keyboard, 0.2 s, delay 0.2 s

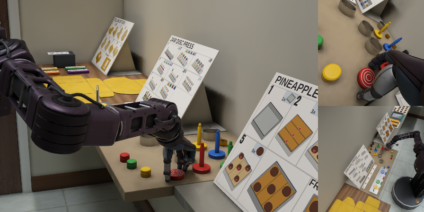R 46 450 997, 1 100 0, 52 0 85, 60, tips 13 3 105, 20 76 105, 6 76 105, -9 34 56, -18 33 50. Base. Camera 463, 0 27 96, 100 -1 0

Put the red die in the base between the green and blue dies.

> r1 s1 x12 thumb 0 2 0 index 0 -2 0 middle 0 -2 0
